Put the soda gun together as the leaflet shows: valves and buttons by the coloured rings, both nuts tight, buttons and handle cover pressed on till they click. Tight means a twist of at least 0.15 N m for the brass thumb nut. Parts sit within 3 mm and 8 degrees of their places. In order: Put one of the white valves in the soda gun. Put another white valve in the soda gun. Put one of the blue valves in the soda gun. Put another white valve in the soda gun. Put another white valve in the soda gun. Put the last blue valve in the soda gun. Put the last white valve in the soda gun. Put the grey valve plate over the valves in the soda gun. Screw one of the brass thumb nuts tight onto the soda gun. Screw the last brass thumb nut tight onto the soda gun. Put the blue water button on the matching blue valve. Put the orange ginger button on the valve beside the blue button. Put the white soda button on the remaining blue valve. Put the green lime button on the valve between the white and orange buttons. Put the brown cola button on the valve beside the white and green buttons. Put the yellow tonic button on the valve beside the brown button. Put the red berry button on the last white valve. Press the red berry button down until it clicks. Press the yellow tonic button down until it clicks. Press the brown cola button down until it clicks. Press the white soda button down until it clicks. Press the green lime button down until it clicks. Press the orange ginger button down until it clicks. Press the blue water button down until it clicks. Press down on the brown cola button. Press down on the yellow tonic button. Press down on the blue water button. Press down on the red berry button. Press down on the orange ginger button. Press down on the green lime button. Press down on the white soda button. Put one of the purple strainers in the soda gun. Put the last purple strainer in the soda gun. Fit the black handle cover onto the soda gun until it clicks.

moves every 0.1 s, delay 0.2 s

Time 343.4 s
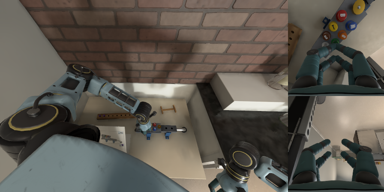C553 R575640227486576437597500478026t518479631i519521631m481520631r481479631e618571200 L500660306504600494561493421000t519504629i519495628m481495630r481504630e432573329

hold
hold
hold
L499499499505500505500
L501494498510499508500
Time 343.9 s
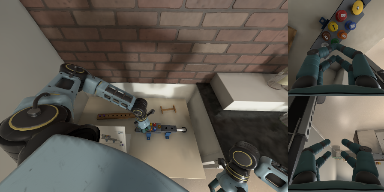C553 R575640228486576437597500478026t518479631i519521631m481520631r481479631e618571201 L500660306509599487560484422000t518504629i519496628m481495630r481503630e428572328

L507492497512499509500
L514492497511500507500i500541462
L520494496509500506500r500458458
L522498495508500507500t501476483i500536470m500538468r500463467
L517503496506500505500t501482488i500530478m500532476r500469476
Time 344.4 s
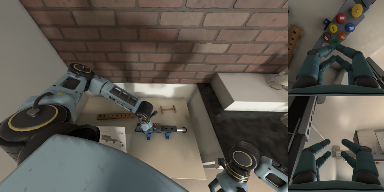C553 R575639227486576437597500478026t518479631i519521631m481520631r481479631e618571200 L502658305500600498561498421000t518503629i519494629m481495630r481503630e434573329

L510507498t500487492i500522485m500524484r500477483
L503510499t500494496i500513492m500515491r500486491
L499511500t500500499i500503498m500505497r500495497
L498511499t500503501i500499500m500501499r500499499
L498513499t500490495i500517490m500519488r500481488
